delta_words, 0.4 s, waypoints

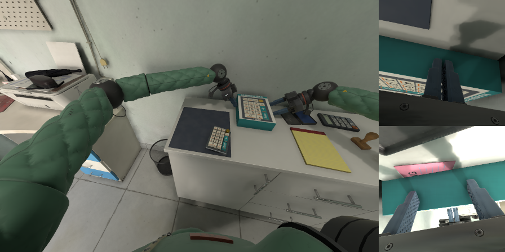R 454 424 562, -75 63 22, -22 7 -97, 70. L 260 421 606, 59 80 -11, 22 -2 98, 4. Camera 466, 0 70 71, 100 0 0

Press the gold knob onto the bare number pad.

R right 8 up 3 near 2 tipaway 0 L left 7 up 3 tipright 1 open 3
